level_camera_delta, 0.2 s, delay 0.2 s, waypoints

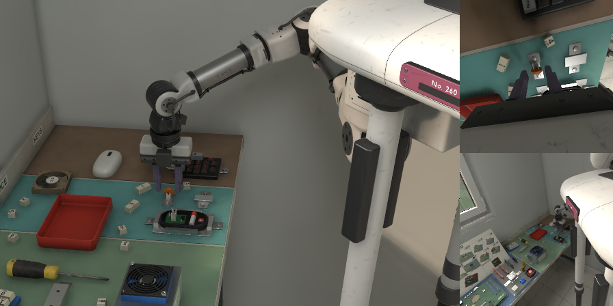R -134 865 1281, 0 100 -1, 100 0 -9, 35. Base. Camera 901, 0 52 86, 100 -1 0

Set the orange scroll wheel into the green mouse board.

R500510500500500500500 B500500500
